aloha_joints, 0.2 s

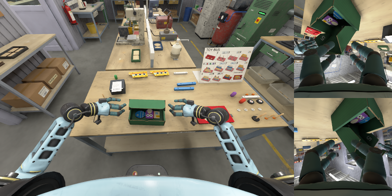R joints -16 29 2 129 -122 58 69, 448 -160 1012, 59 60 -53, -64 76 15, 38, tips 18 -27 131, 19 27 131, -19 27 131, -19 -28 131. L joints -13 40 -1 132 -115 58 74, 435 149 1037, 52 -66 -55, 70 69 -17, 38, tips 18 27 131, 19 -27 131, -19 -27 131, -19 28 131. Torso joints 802. Base. Head 0 52. Camera 124 0 1496, 62 0 -78, 0 -100 0
[-0.219, 0.694, -0.012, 2.298, -2.000, 1.008, 1.294, 0.34, 0.018, 0.027, 0.131, 0.019, -0.027, 0.131, -0.019, -0.027, 0.131, -0.019, 0.028, 0.131, -0.273, 0.499, 0.027, 2.252, -2.134, 1.017, 1.197, 0.34, 0.018, -0.027, 0.131, 0.019, 0.027, 0.131, -0.019, 0.027, 0.131, -0.019, -0.028, 0.131, 0.802, 0.000, 0.000, 0.000, -0.002, 0.902]

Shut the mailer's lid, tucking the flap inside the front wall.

[0.346, 0.803, -0.296, 2.164, -1.831, 1.478, 1.301, 0.35, 0.018, 0.027, 0.131, 0.019, -0.028, 0.131, -0.019, -0.027, 0.131, -0.019, 0.028, 0.131, 0.197, 0.664, -0.201, 2.014, -2.049, 1.378, 1.116, 0.34, 0.018, -0.028, 0.131, 0.019, 0.028, 0.131, -0.019, 0.027, 0.132, -0.019, -0.028, 0.131, 0.802, 0.000, 0.000, 0.000, -0.003, 0.902]
